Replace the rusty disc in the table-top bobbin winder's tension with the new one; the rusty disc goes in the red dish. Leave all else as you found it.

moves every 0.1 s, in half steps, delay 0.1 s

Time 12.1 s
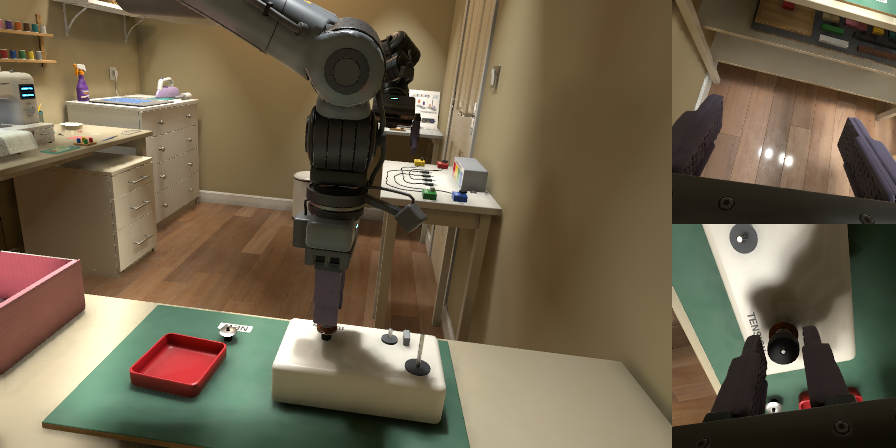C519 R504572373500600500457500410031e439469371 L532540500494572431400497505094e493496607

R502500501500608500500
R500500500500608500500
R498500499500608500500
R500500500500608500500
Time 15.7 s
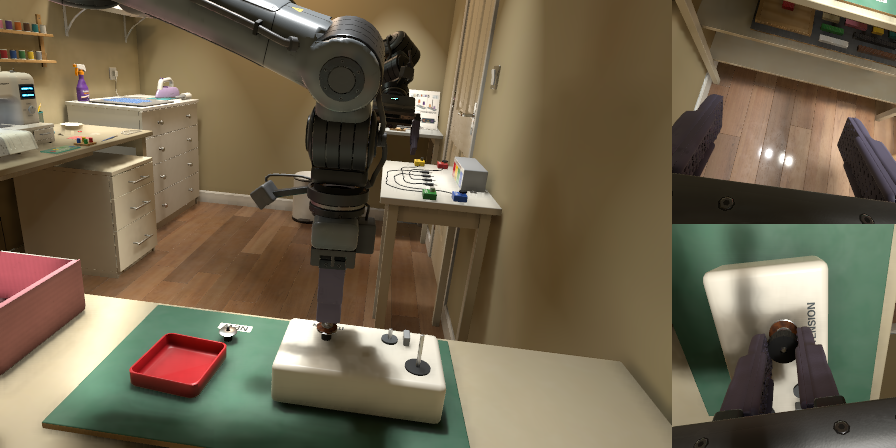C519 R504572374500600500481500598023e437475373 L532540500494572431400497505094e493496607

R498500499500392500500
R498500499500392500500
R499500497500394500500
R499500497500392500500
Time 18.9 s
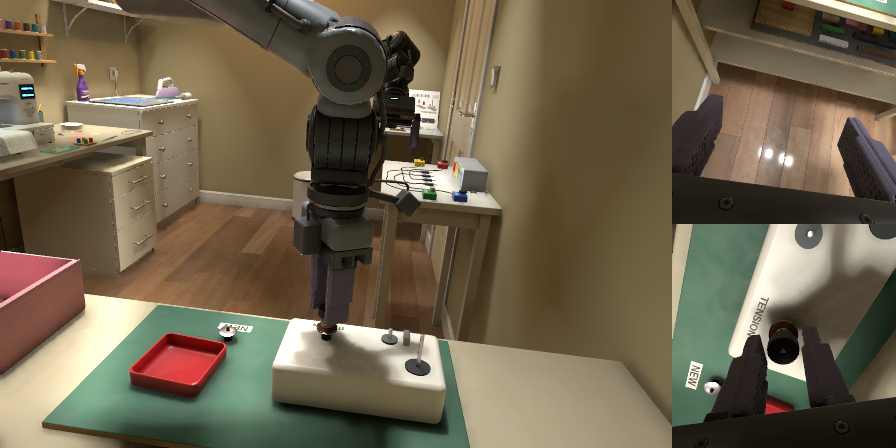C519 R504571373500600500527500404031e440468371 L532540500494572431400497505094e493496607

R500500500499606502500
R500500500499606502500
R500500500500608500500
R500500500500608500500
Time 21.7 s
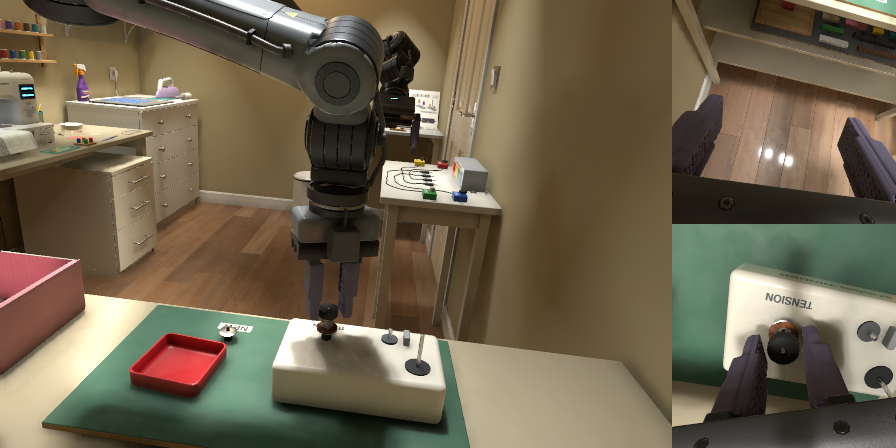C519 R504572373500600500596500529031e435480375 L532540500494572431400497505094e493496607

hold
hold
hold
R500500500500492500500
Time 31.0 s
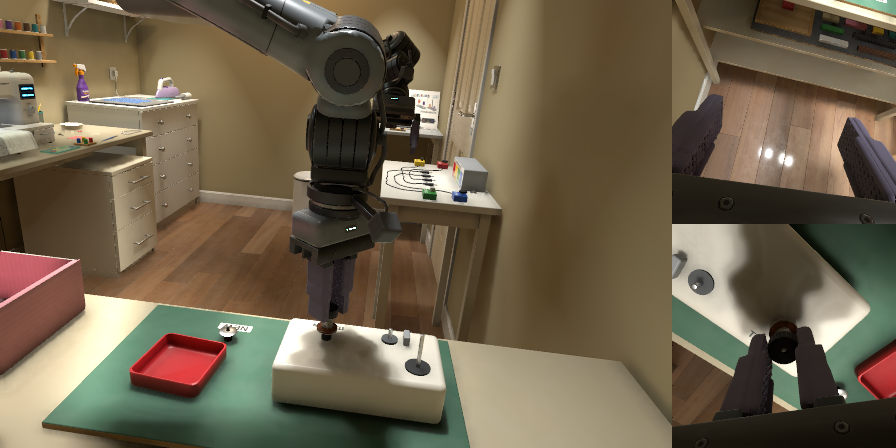C519 R504571373500600500445500417023e439469371 L532540500494572431400497505094e493496607

R501500498500392500500
R501500498500392500500
R501500498500392500500
R502500501500392500500
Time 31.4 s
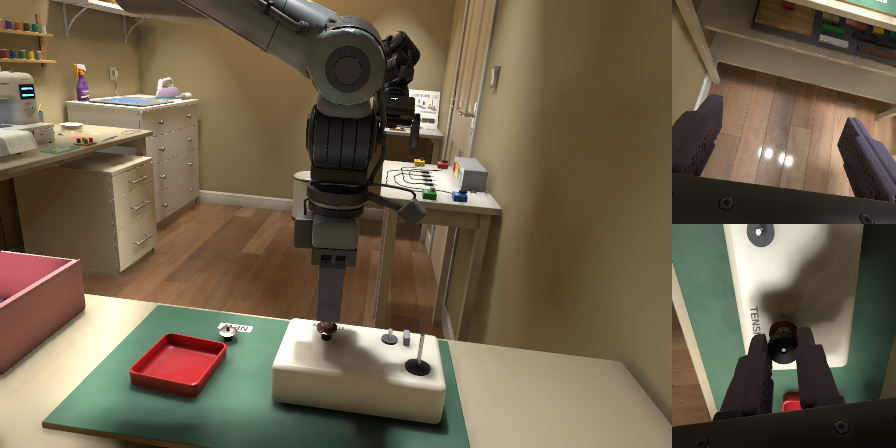C519 R504571373500600500523500403023e439468371 L532540500494572431400497505094e493496607

R502500501500392500500
R502500501502392501500
R500500500502392501500
R500500500501400498510
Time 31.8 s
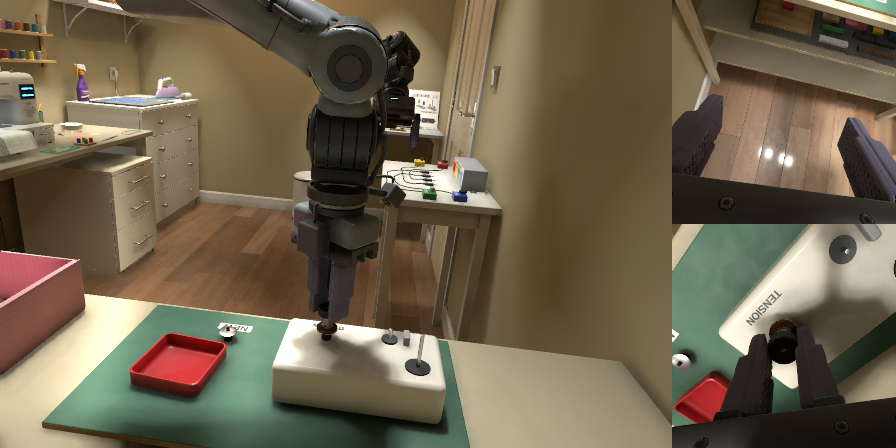C519 R504571373500600500591500460023e440466371 L532540500494572431400497505094e493496607

R500500500500438500508
R500500500500478500500
hold
R498500499500508500500
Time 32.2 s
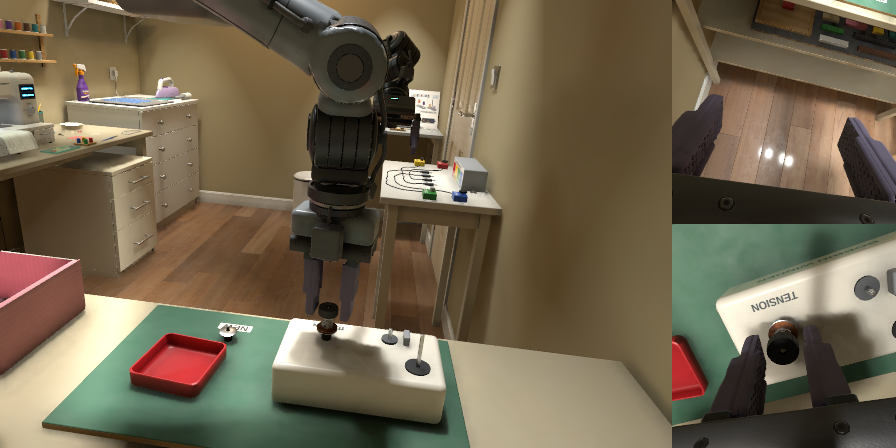C519 R504571373500600500597500477033e440466370 L532540500494572431400497505094e493496607

R500500500500548500500
R500500500500588500500
R500500500500606500500e500500500
R500500500500610500500
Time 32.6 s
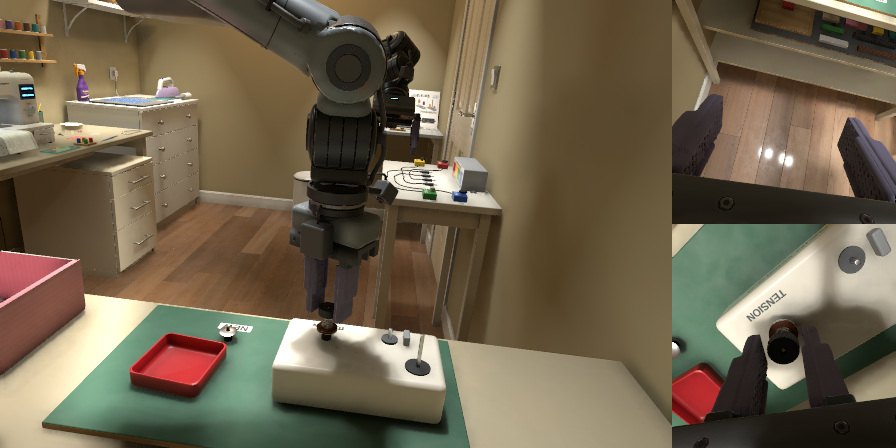C519 R504571373500600500571500429031e440466370 L532540500494572431400497505094e493496607

R502498501500610500500
R499500502500610500500
R500500500500610500500
R500500500500610500500
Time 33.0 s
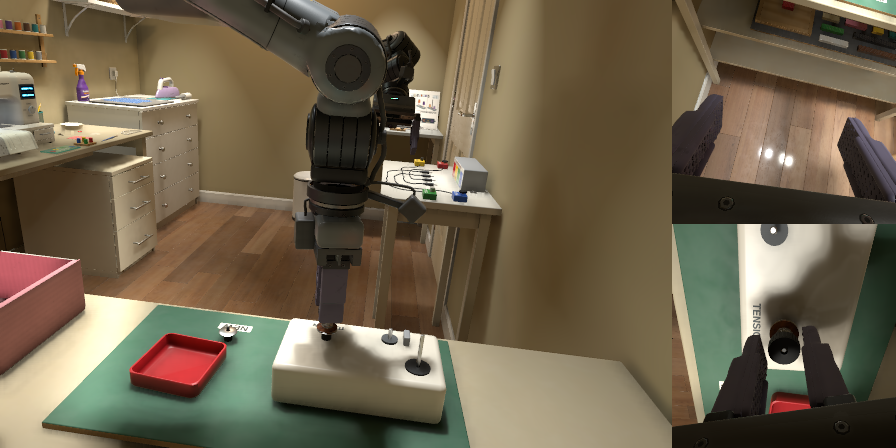C519 R504571373500600500495500400031e439468371 L532540500494572431400497505094e493496607

R500500500500610500500
R500502500500608500500
R500500500500608500500
R500500500500610500500
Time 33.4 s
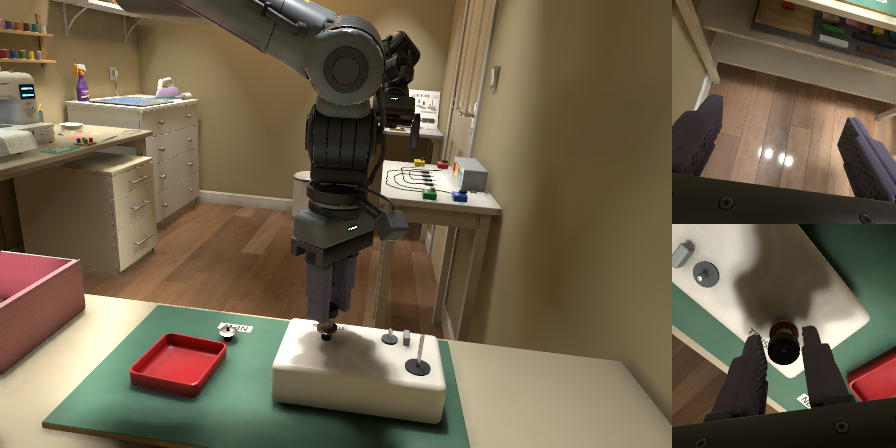C519 R504571373500600500422500437031e438470371 L532540500494572431400497505094e493496607

R500500500500610500500
R500500500500610500500
R500500500500610500500
R500500500500610500500
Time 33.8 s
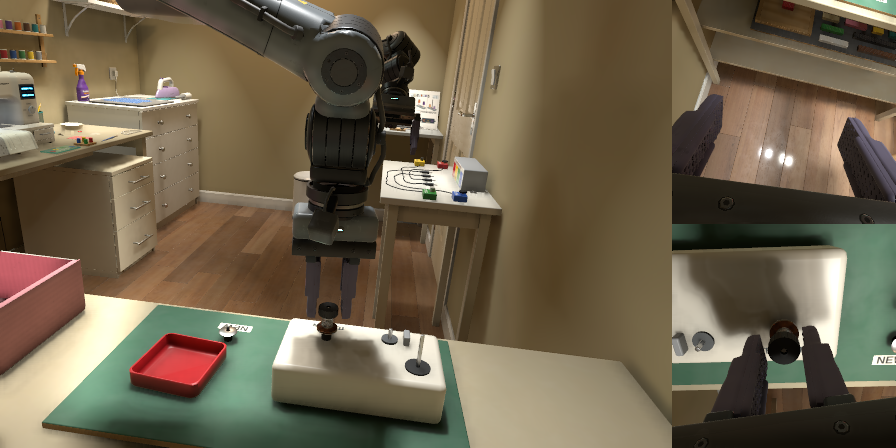C519 R504571373501600500401501516031e437472372 L532540500494572431400497505094e493496607

R500500500502610501500
R500500500502610501500
R500500500499610502500
R500500500499610502500
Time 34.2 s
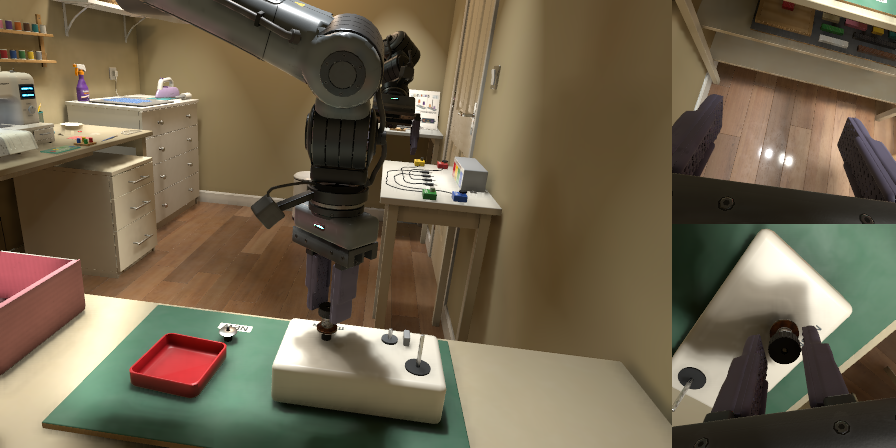C519 R504571373500600500446500584031e437474373 L532540500494572431400497505094e493496607

R500500500500610500500e499506502
R500500500500610500500
R500500500500610500500
R500500500500610500500
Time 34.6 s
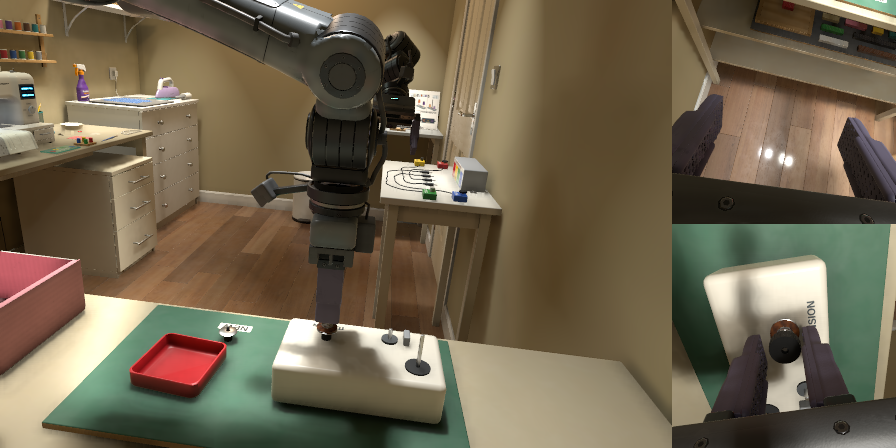C519 R504571373500600500526500597031e436476373 L532540500494572431400497505094e493496607

R500500500500608500500
R500500500500610500500
R500500500500610500500
R500500500500602500500
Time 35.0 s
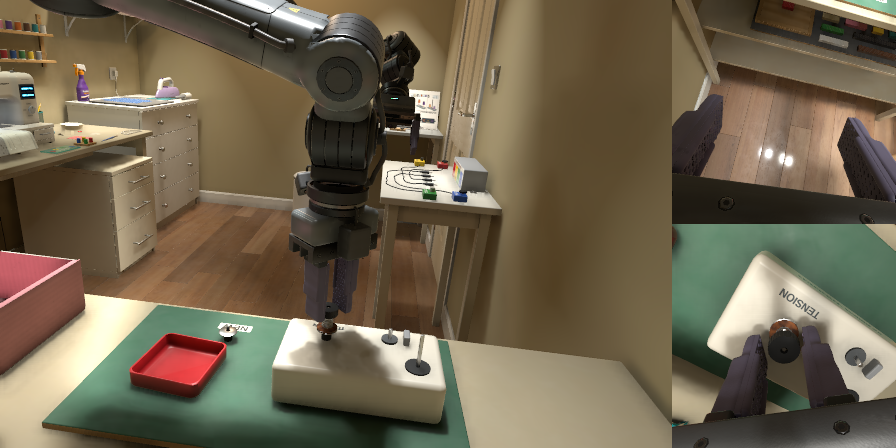C519 R504571373500600500593500537031e435479374 L532540500494572431400497505094e493496607

R500500500500564500500
hold
hold
hold
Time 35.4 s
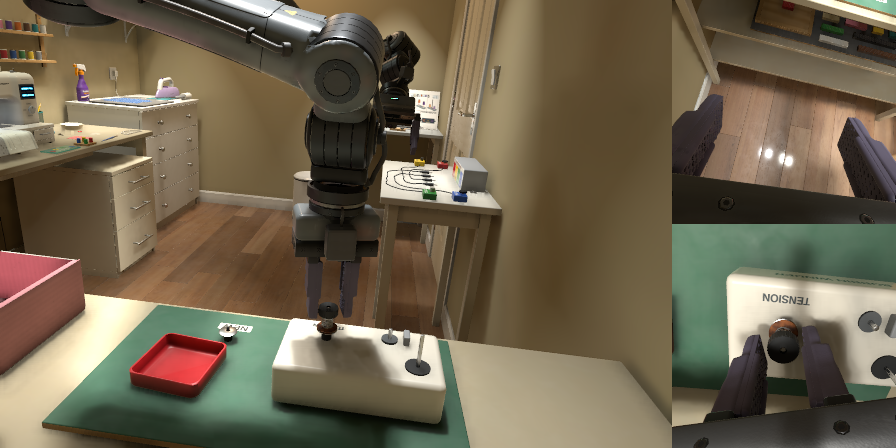C519 R504571373500600500598500519031e435480375 L532540500494572431400497505094e493496607

R500500500500500500489
hold
hold
hold
hold
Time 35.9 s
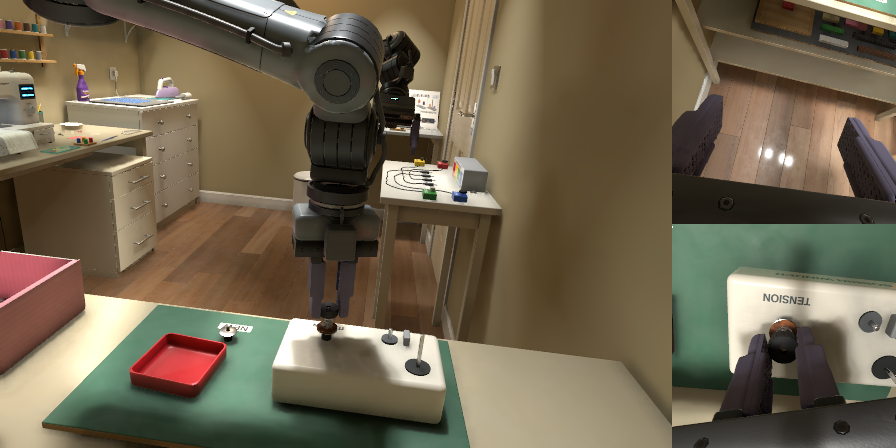C519 R504571373500600500598500519023e435480375 L532540500494572431400497505094e493496607

hold
R500500500500474500500
R500500500500430500500
R500500500500400500500
R500500500500392500500
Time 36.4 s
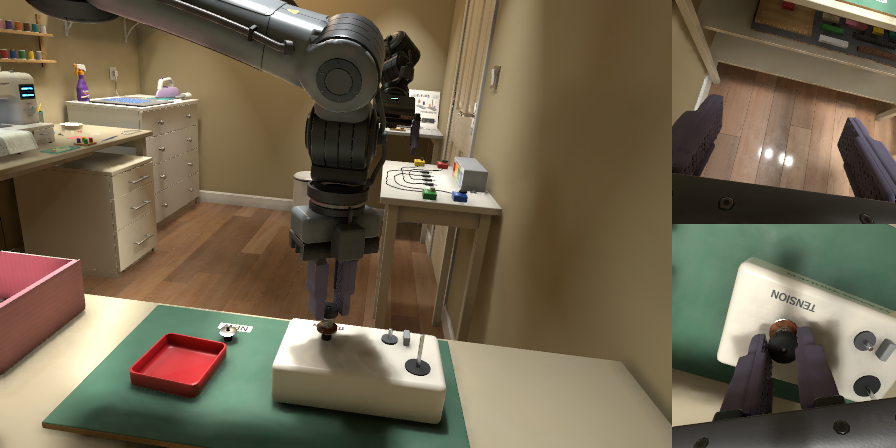C519 R504571373500600500580500560023e436479374 L532540500494572431400497505094e493496607

R500500500500392500500
R500500500500390500500
R500500500500390500500
R500500500500390500500
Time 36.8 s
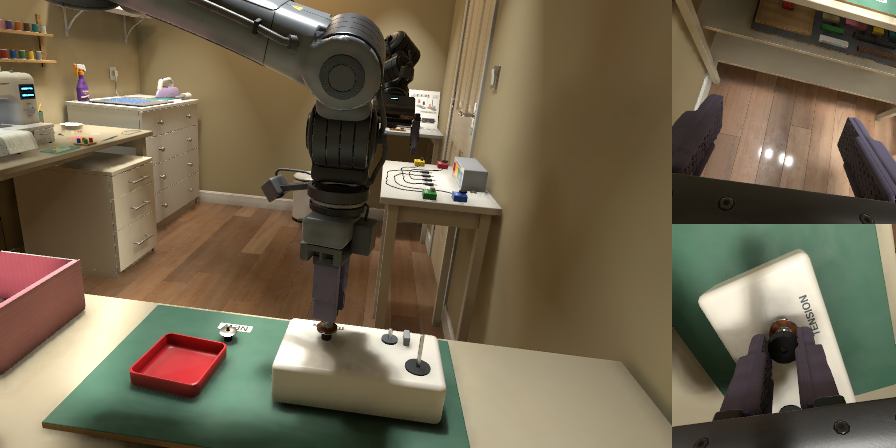C519 R504571373500600500510500600023e436476373 L532540500494572431400497505094e493496607

R500500500500390500500
R500500500500390500500
R500500500500390500500
R500500500502390501500
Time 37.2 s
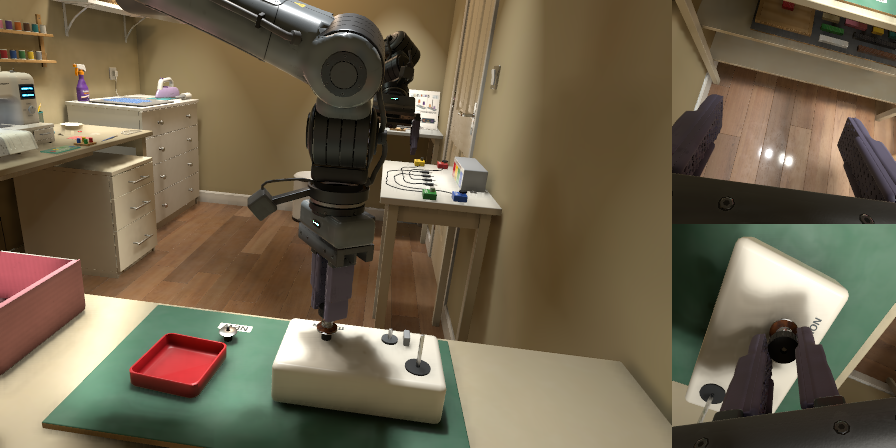C519 R504571374500600500425500566023e437474372 L532540500494572431400497505094e493496607

R500500500502390501500
R501500498500390500500
R501500498501390498500
R500500500500390500500
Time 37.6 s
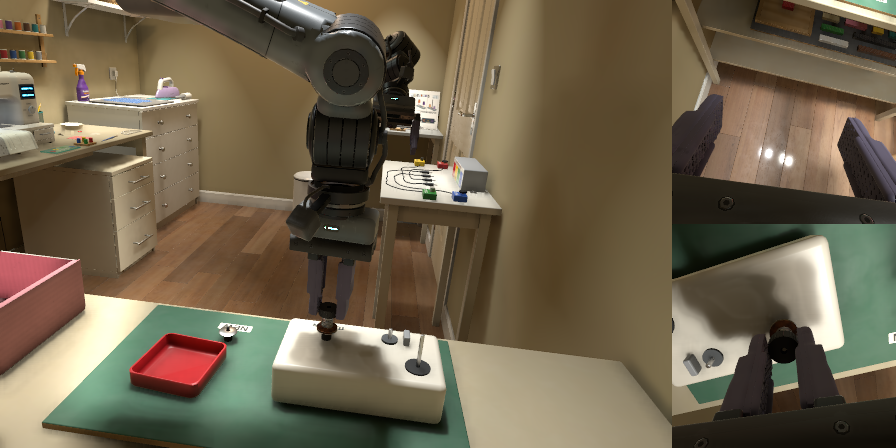C519 R504571374500600500400500499023e438471372 L532540500494572431400497505094e493496607

R500500500500392500500
R500500500500392500500
R501500498500414500500
R500498500500458500500
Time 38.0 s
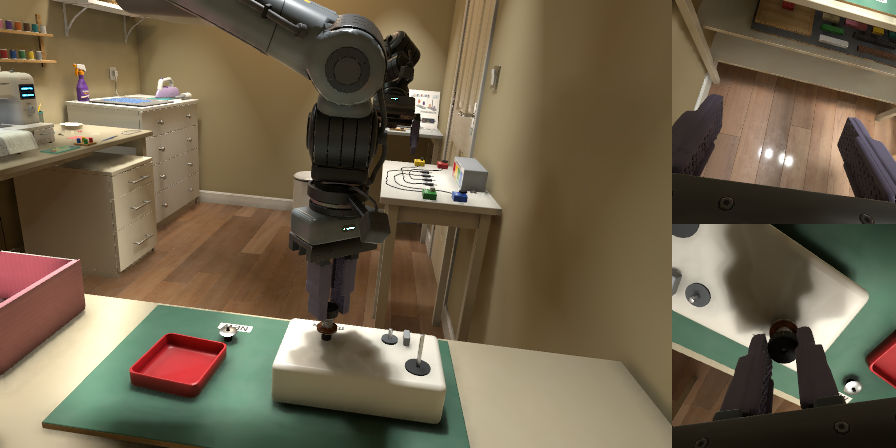C519 R504571373499600500429500430023e439470371 L532540500494572431400497505094e493496607

R500496500
hold
hold
hold
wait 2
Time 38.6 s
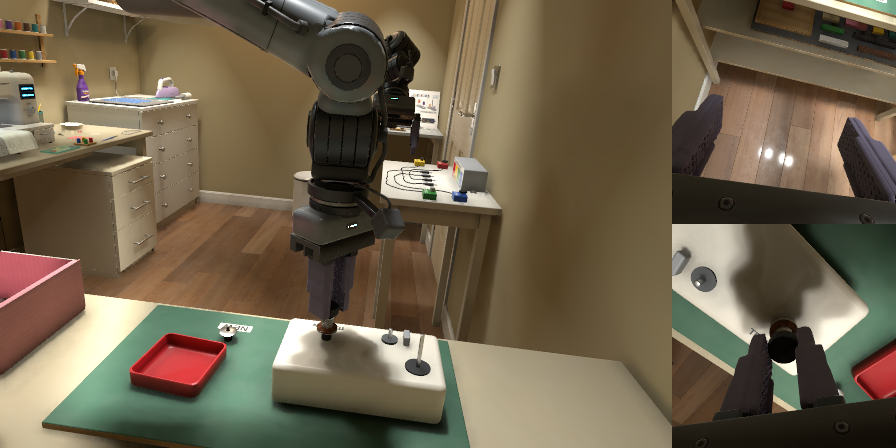C519 R504570373500600500431500427023e439470371 L532540500494572431400497505094e493496607

R500494500
R500484500
R501474498
R498470503
R481476522
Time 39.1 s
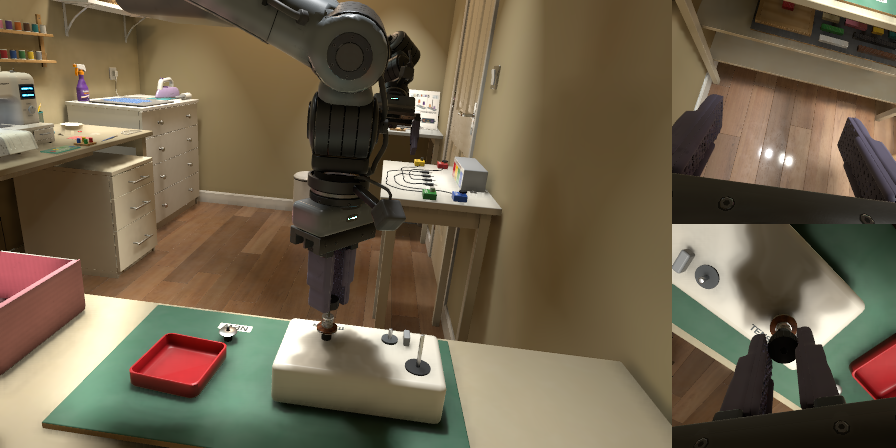C519 R504566373500600500431500427023e437467370 L532540500494572431400497505094e493496607

R459492541
R442520555
R437542563500498500500
R438554566
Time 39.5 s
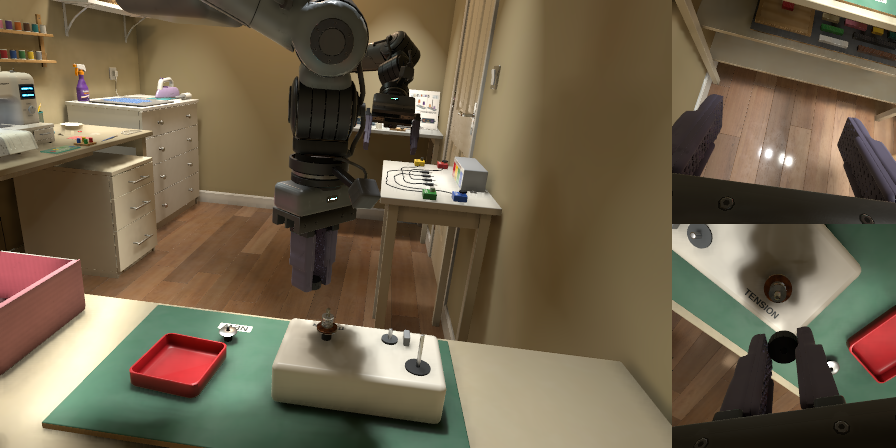C519 R493569385500600499432499427023e431464368 L532540500494572431400497505094e493496607

R442558559
R454554545
R468548533e498514503
R483544518e504516505
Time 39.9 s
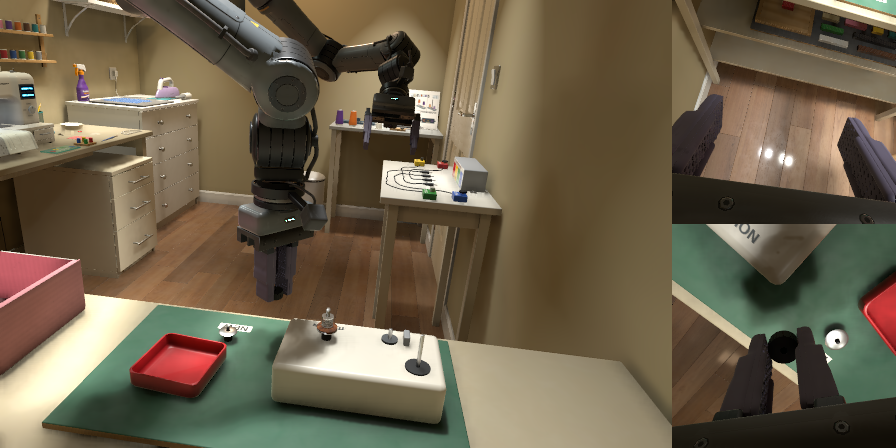C519 R483579395500600499432499427023e429467369 L532540500494572431400497505094e493496607

R492540510
R494538503
R497536501
R500534500
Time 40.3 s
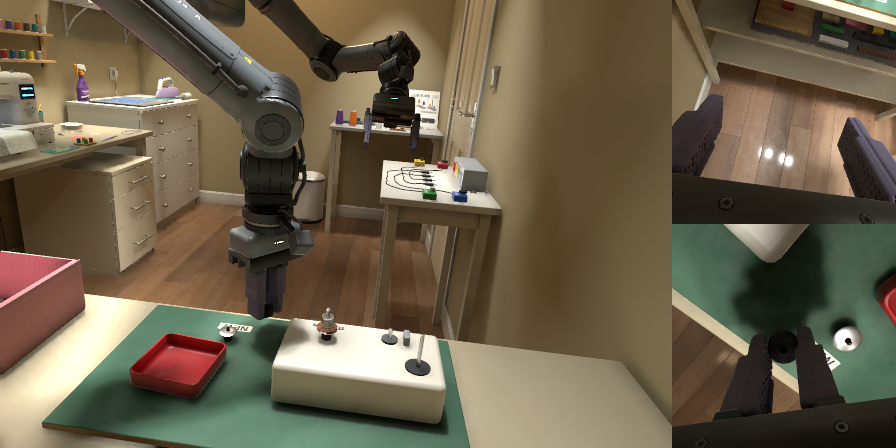C519 R481588396500600500432499427023e430472371 L532540500494572431400497505094e493496607

R500530500
R500518500
hold
hold
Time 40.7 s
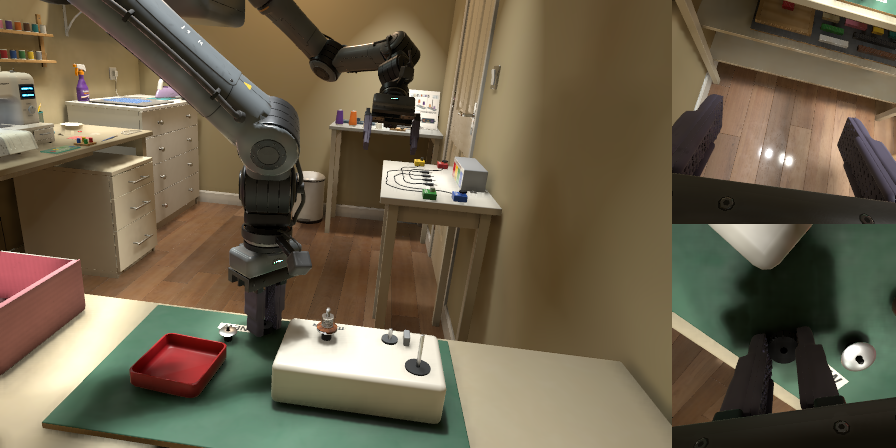C519 R481594397500600500432499427023e431475372 L532540500494572431400497505094e493496607

R500500500500500500513
hold
hold
hold
hold
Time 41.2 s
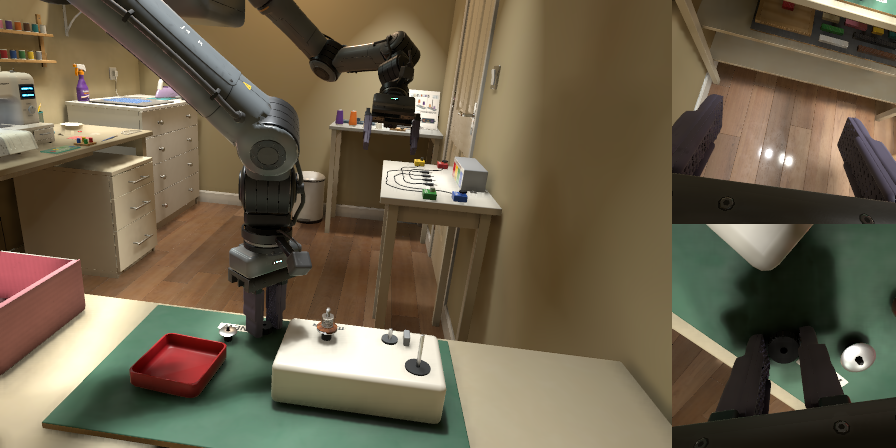C519 R481594396500600500432499427036e431475372 L532540500494572431400497505094e493496607

hold
R500492500
R500476500
R504456497
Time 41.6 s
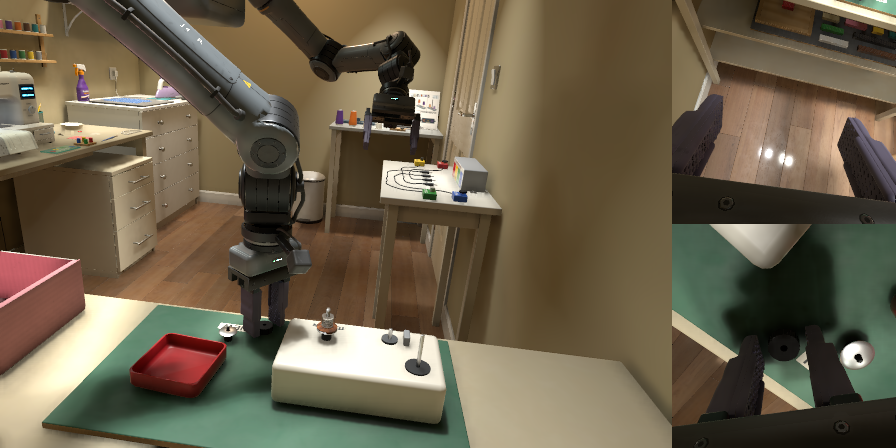C519 R481590397500600500432499427036e430473371 L532540500494572431400497505094e493496607

R506434494
R518424480496500495500
R539428460487500486500
R554438448481500480500
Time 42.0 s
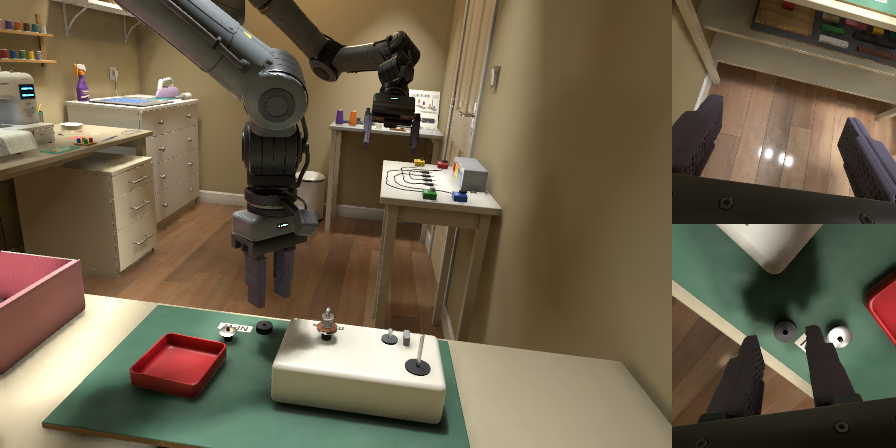C519 R486576392505600495432500427036e428464368 L532540500494572431400497505094e493496607

R561446440480500478500
R563456437480500478500
R563472437481502480500
R552488449484502484500
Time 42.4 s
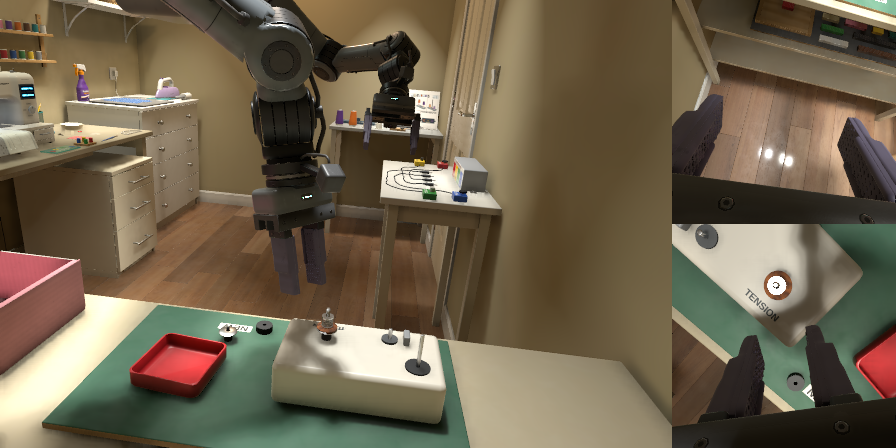C519 R499566378521596480432500427036e427459367 L532540500494572431400497505094e493496607

R537496463489500487500
R522500478495500493500
hold
R503500499498500499500
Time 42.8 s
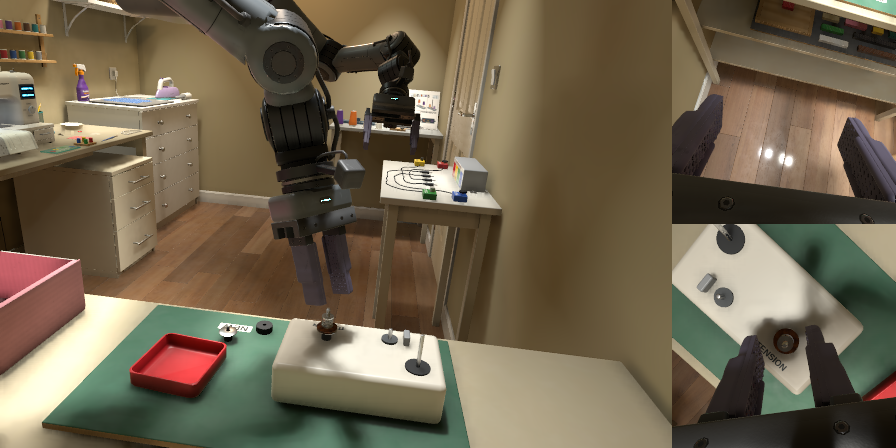C519 R505566373526593475431500427036e427460367 L532540500494572431400497505094e493496607

hold
R499502502
hold
R499506502
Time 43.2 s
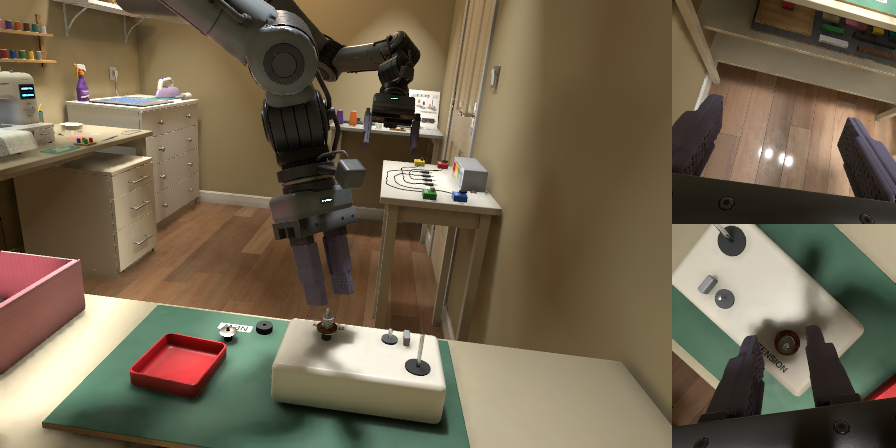C519 R505566373526593475431500427036e427460367 L532540500494572431400497505094e493496607

R498514499
R498522499
R498526499
R499526502
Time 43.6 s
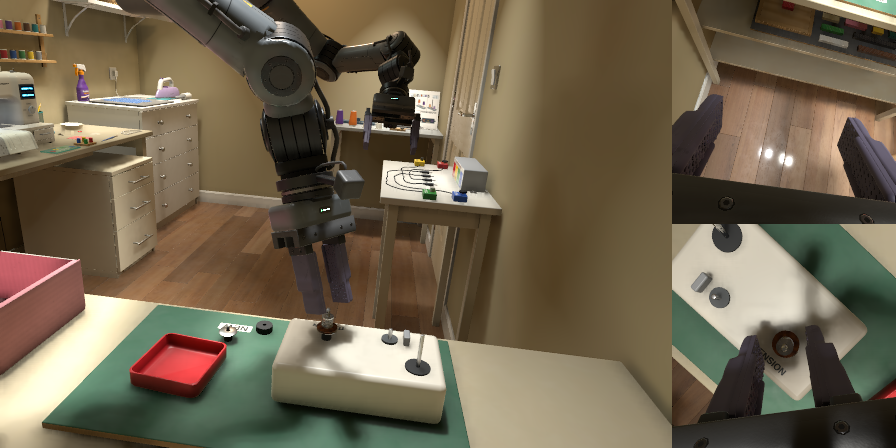C519 R505570373526593475431500427036e428462368 L532540500494572431400497505094e493496607

R499524502
R500516500
hold
R500502500
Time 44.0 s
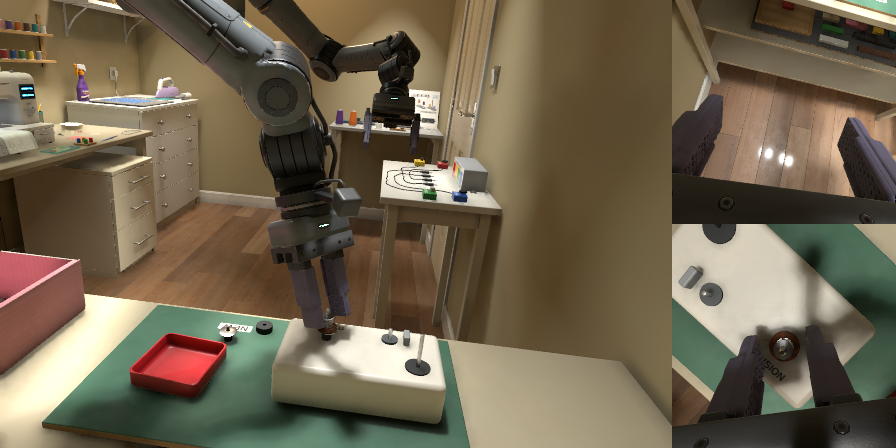C519 R505574373526593475431500427036e428464368 L532540500494572431400497505094e493496607

R500500500500500500475
R500500500
hold
hold
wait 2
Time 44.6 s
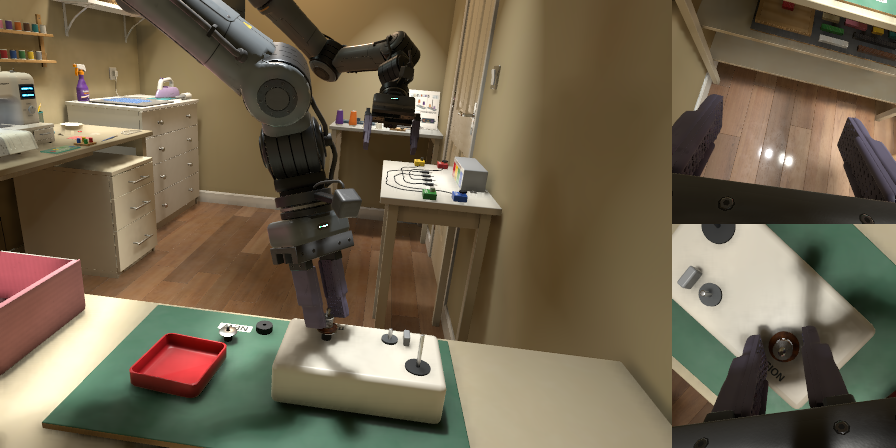C519 R505574373526593475431500427016e428464368 L532540500494572431400497505094e493496607

hold
hold
R500488500
R500474500
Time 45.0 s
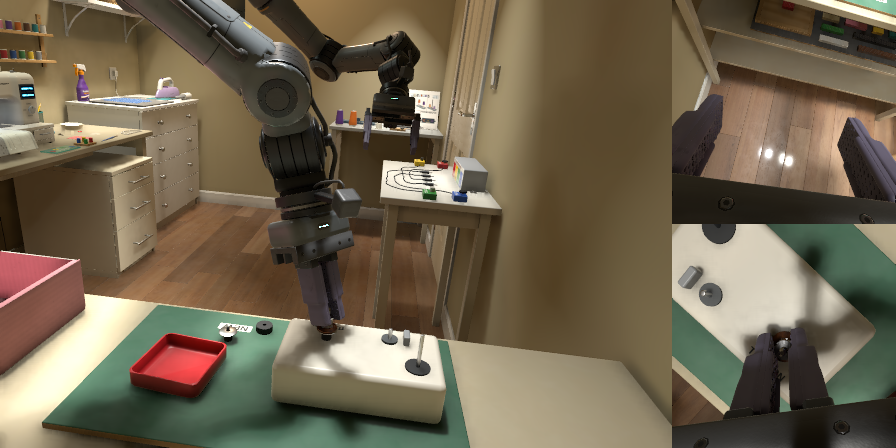C519 R505573373526593475431500427014e428464368 L532540500494572431400497505094e493496607

R501460498
R497454496
R477466480502506501500
R454488463502514501500
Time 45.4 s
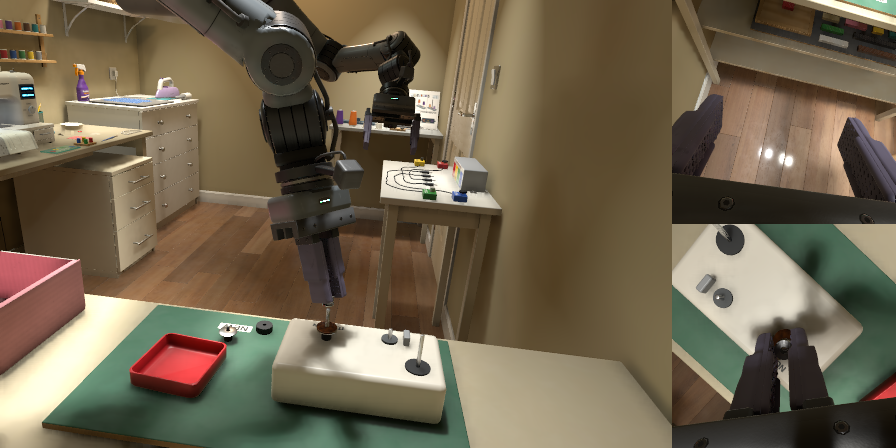C519 R503565371526593475430500428014e425457367 L532540500494572431400497505094e493496607

R437516449500520500500
R429538442500524500500
R427550438500524500500
R432554441500524500500
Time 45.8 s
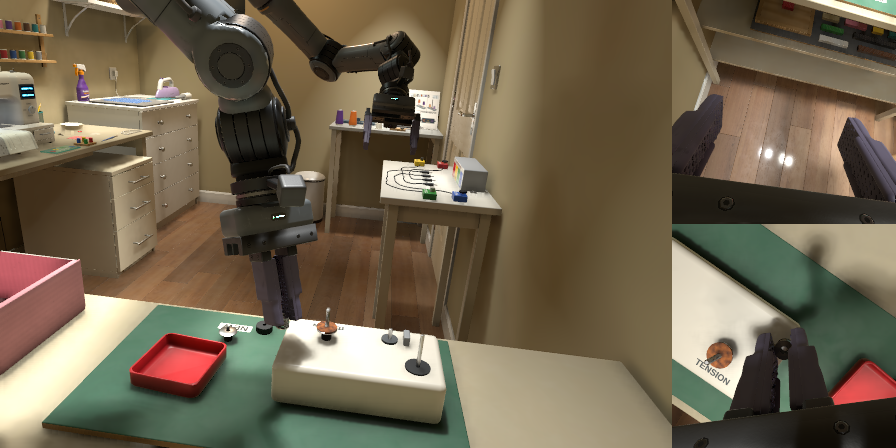C519 R488572359521593471419500441014e421452366 L532540500494572431400497505094e493496607

R440552451498522499500
R452548462498518499500
R468542475500512500500
R484538487
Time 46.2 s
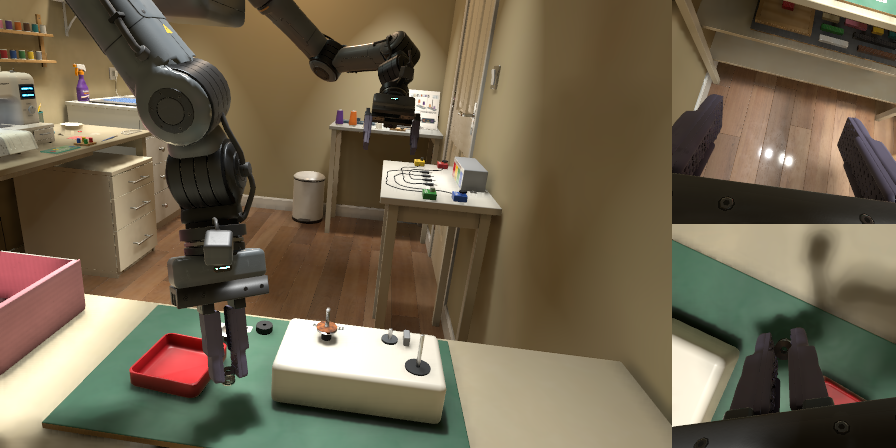C519 R477582350517593468412500453014e421455366 L532540500494572431400497505094e493496607

R494538494
R497538498
R497534501
R499530502
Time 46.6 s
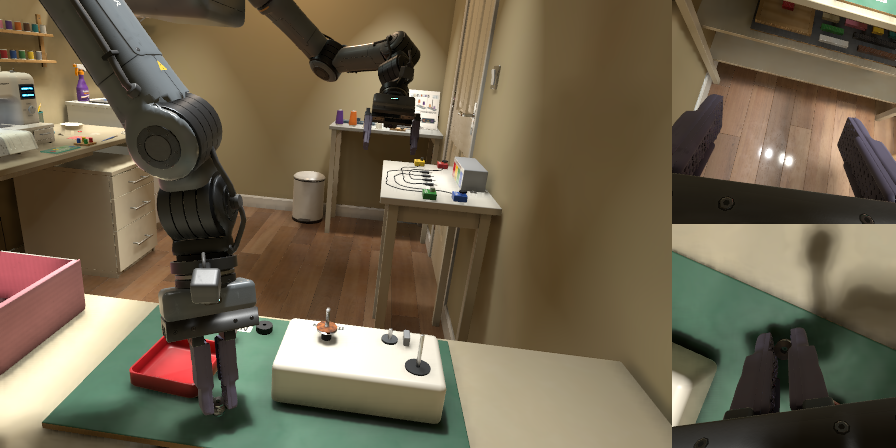C519 R476590349517593468412500453014e422462367 L532540500494572431400497505094e493496607

R500518500
hold
hold
R500500500
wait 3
R500500500500500500522
hold
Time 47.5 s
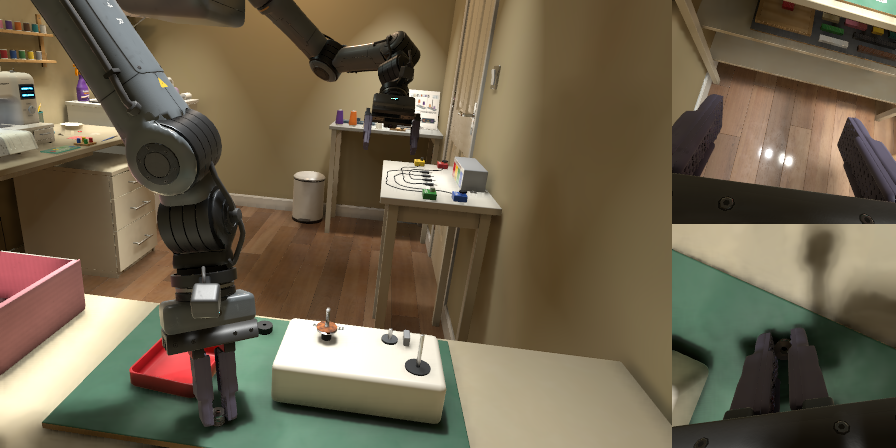C519 R476592349517593468412500453014e422464368 L532540500494572431400497505094e493496607

hold
hold
hold
hold
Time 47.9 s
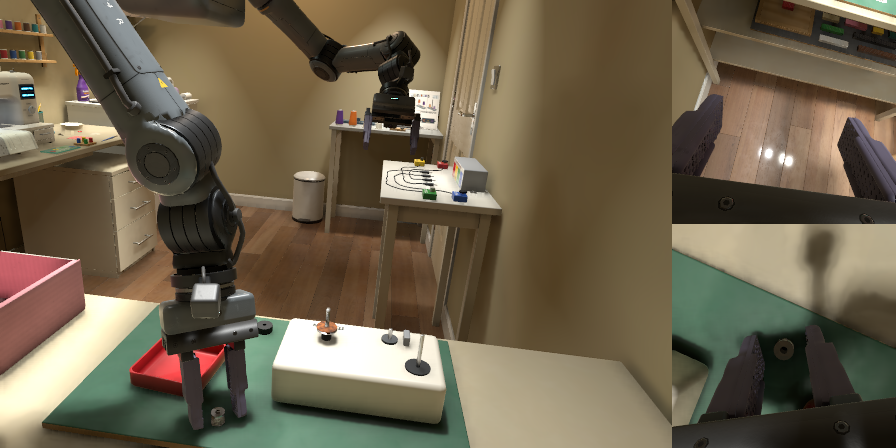C519 R476592349517593468412500453036e422464368 L532540500494572431400497505094e493496607

R500494500
R500478500
R504456500
R513432510500496500500
R527424522500492500500
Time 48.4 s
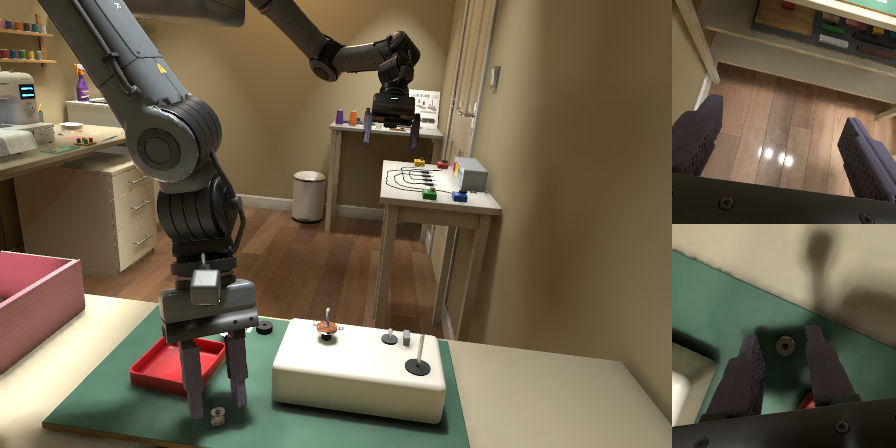C519 R477585349517593468412500453036e421456366 L532540500494572431400497505094e493496607

R549432539500484500500
R567444556502476501500
R573450562502474501500
R573458562500476500500
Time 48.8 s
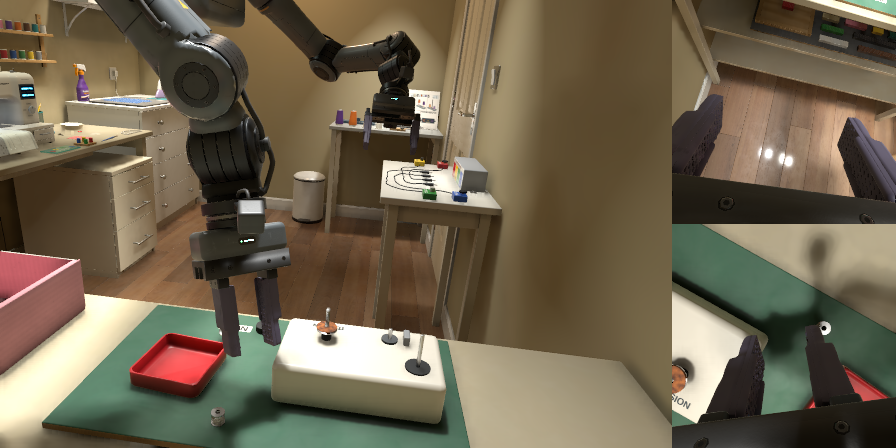C519 R488571359521593471419500441036e421452366 L532540500494572431400497505094e493496607

R572472561500476500500
R564488554500480500500
R544504536500488500500
R522514519500494500500
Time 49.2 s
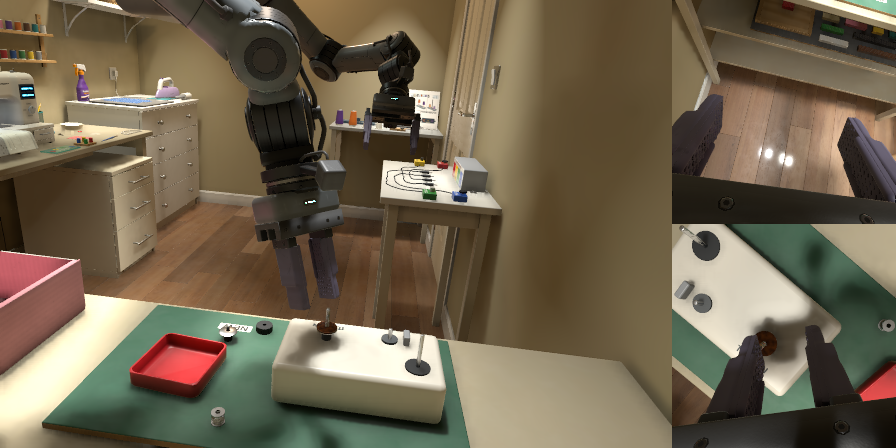C519 R503566371526593475430500429036e426460367 L532540500494572431400497505094e493496607

R508510507
hold
hold
hold
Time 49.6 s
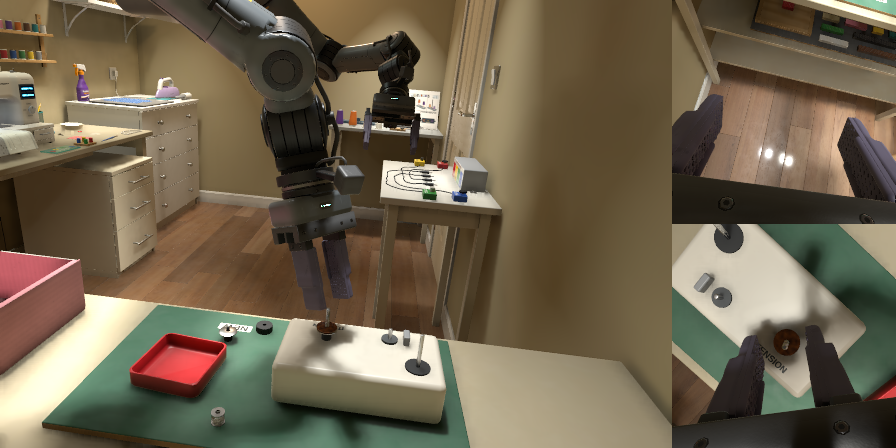C519 R505568373526593475431500428036e427461367 L532540500494572431400497505094e493496607

R500510500
R500520500
R500526500
R501528498
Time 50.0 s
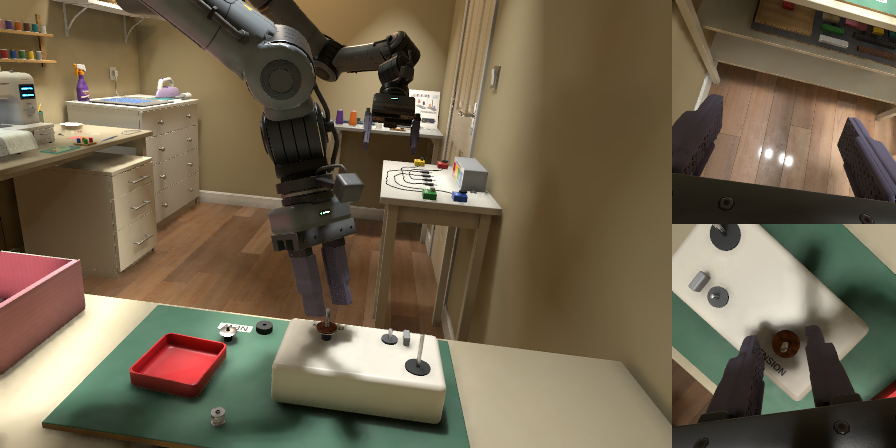C519 R505571373526593475431500428036e427463368 L532540500494572431400497505094e493496607

R501526498
R500522500
R500512500
R500504500
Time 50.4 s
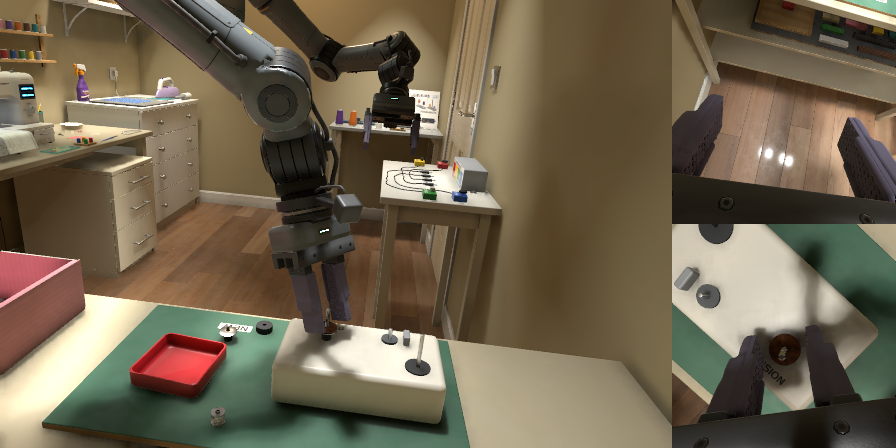C519 R505576373526593475431500428036e428466369 L532540500494572431400497505094e493496607

hold
hold
R500500500500498500487
hold
hold
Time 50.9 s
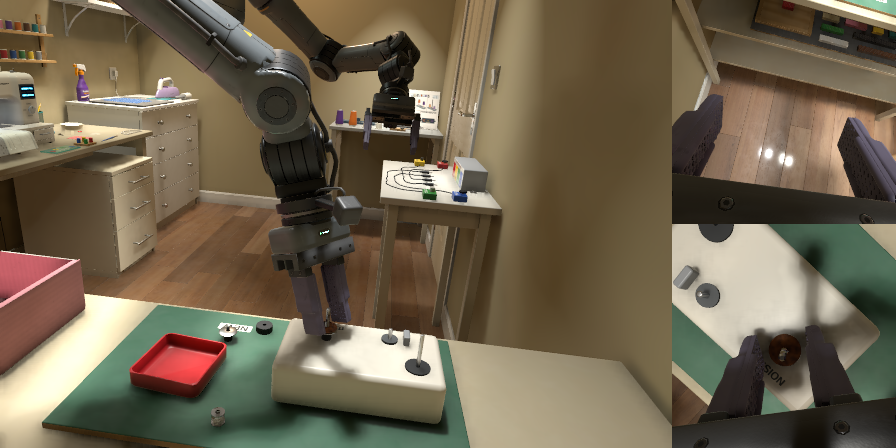C519 R505576373526593475432500427025e428466369 L532540500494572431400497505094e493496607

hold
hold
hold
R500484500
R500468500
